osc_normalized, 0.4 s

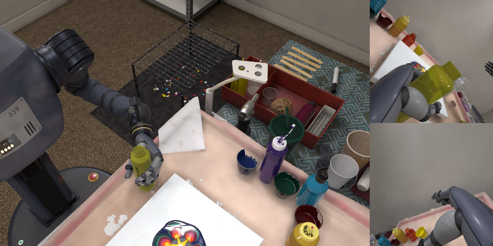R 572 -190 332, 28 91 -30, 96 -25 13, 96, tips 15 -12 123, 21 106 124, 4 106 125, -13 107 122, -28 104 102. L 358 146 110, 26 -96 -3, -97 -26 0, 15, tips 15 -25 124, 21 -58 125, 4 -52 124, -12 -53 122, -27 -68 109. Camera 743 -91 915, -40 45 -80, 77 64 -2

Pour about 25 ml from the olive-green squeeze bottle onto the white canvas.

[0.000, 0.000, 0.000, 0.000, 0.000, 0.000, -1.00, 0.000, 0.000, 0.000, 0.000, 0.000, 0.000, 0.000, 0.000, 0.000, 0.000, 0.000, 0.000, 0.000, 0.000, 0.000, 0.016, 0.012, 0.120, 0.000, 0.000, 0.000, 1.00, 0.005, -0.073, -0.031, -0.003, 0.050, -0.020, 0.000, 0.015, -0.008, 0.006, 0.031, -0.015, 0.000, 0.021, -0.003]
